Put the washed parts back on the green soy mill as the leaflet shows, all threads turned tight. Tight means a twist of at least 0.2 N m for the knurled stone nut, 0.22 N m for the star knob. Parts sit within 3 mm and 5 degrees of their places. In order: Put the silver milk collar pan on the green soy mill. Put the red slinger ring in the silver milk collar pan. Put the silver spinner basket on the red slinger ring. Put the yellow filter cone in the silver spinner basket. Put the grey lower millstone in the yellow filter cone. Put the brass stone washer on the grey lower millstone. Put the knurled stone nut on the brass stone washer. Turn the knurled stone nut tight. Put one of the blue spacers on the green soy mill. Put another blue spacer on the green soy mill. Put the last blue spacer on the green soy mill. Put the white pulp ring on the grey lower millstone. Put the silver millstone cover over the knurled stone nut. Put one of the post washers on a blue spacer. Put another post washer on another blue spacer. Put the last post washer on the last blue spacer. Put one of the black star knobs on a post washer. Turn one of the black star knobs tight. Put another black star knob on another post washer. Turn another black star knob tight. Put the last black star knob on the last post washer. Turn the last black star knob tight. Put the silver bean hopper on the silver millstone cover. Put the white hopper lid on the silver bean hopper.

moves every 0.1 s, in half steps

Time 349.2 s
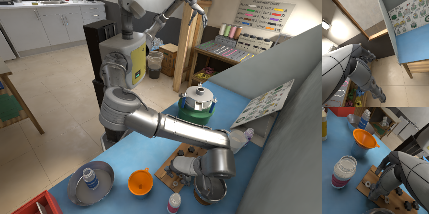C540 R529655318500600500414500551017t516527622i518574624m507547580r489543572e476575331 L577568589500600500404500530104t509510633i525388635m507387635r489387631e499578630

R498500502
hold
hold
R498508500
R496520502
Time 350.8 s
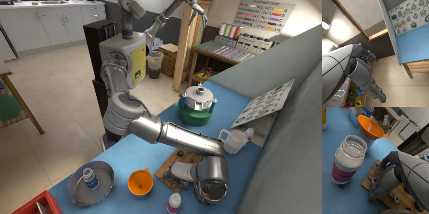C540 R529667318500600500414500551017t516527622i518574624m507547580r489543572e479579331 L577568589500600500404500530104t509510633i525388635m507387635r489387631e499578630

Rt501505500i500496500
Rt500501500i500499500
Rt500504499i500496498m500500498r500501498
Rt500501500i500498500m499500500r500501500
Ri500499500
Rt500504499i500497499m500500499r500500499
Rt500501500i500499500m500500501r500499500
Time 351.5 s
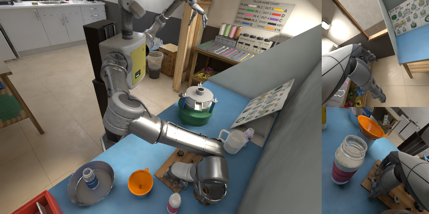C540 R529667318500600500414500551009t517532621i518569623m507547579r489544570e479579331 L577568589500600500404500530104t509510633i525388635m507387635r489387631e499578630

Rt500501500i500498500m500500501
Rt500503499i501496499m500500498r500500498
Rt500502501i500498501m500500501r500500501
Rt500503501i500496501m500500501r500500501
Rt500503501i500497501
Rt501505500i501495500
Rt500502499i500498499
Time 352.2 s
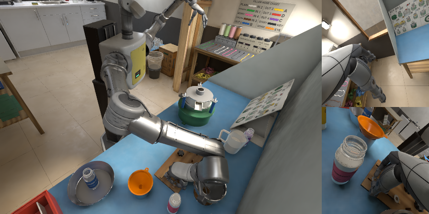C540 R529667318500600500414500551005t517535623i519566625m507547580r489543571e479579331 L577568589500600500404500530104t509510633i525388635m507387635r489387631e499578630

Rt501505498i501495497m500500498r500500498
Rt501506497i501494496m500500496r500500497
Rt501507498i501493497r500500497
Rt501507498m500500497r500500497
Rt501507498m500500497r500500497
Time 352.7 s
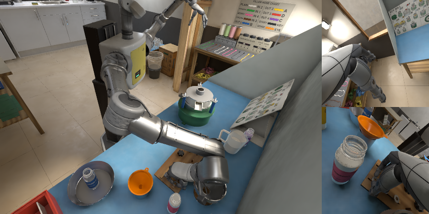C540 R529667318500600500414500551005t517535622i518566624m507547576r489543568e479579331 L577568589500600500404500530104t509510633i525388635m507387635r489387631e499578630

Rt501507498m500500497r500500497
Rm500500497r500501497
Rm500500497r500501497
hold
Rm500500497r500501497
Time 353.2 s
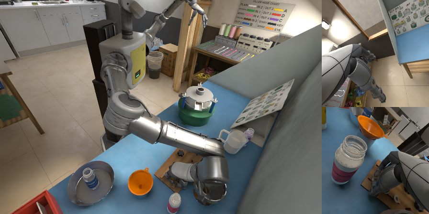C540 R529667318500600500414500551005t517535622i518566624m507547571r489544563e479579331 L577568589500600500404500530104t509510633i525388635m507387635r489387631e499578630

R498496500
R498494500
R498492500m500501499r500502499
R500488500
R500484500
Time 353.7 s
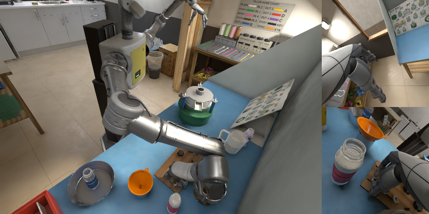C540 R529665318500600500414500551005t517536623i518566624m507548568r489547560e479579331 L577568589500600500404500530104t509510633i525388635m507387635r489387631e499578630

R498480500
R498476502
R498470502
R498468500
R498472500
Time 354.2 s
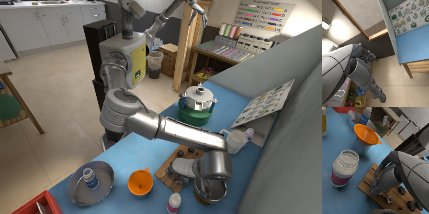C540 R529658318500600500414500551005t517536623i518566624m507548568r489547560e477576331 L577568589500600500404500530104t509510633i525388635m507387635r489387631e499578630

R498478500
R498488500
hold
hold
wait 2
R501474506500504500500
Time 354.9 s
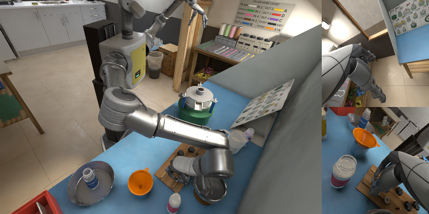C540 R529656318500600500414500551005t517536623i518566624m507548568r489547560e476575331 L577568589500600500404500530104t509510633i525388635m507387635r489387631e499578630

R506448515500508500500
R516434536500512500500e505468507
R528432555500516500500
R538438573500518500500
R546448581500518500500
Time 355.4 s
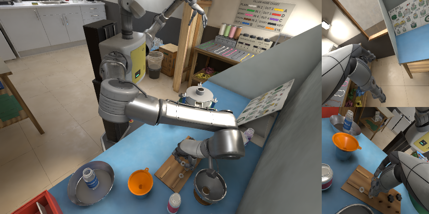C540 R535640330500600499421501561005t517536623i518566624m507548568r489547560e477567333 L577568589500600500404500530104t509510633i525388635m507387635r489387631e499578630

R549458588500516500500e534478518
R549462590502516500500
R549464590502518500500
R548464592502518500500
R548464592502518500500e544482525
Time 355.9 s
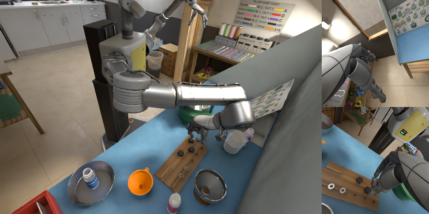C540 R549629354500600499432500573005t517536623i518566624m507548568r489547560e486562337 L577568589500600500404500530104t509510633i525388635m507387635r489387631e499578630

R549466590502518500500e547480529
R549466590502518498500e545484529
R549466590502518498500e545484531
R549464590502518498500
R550464592500518498500
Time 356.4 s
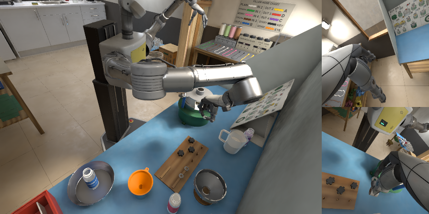C540 R563620378499600499445500583005t517536623i518566624m507548568r489547560e497557345 L577568589500600500404500530104t509510633i525388635m507387635r489387631e499578630

R550466592500518498500
R549466590502516498500e548484543
R549466590502516498500e549480550
R549468590502518498500
R549478588502518498500e548508541
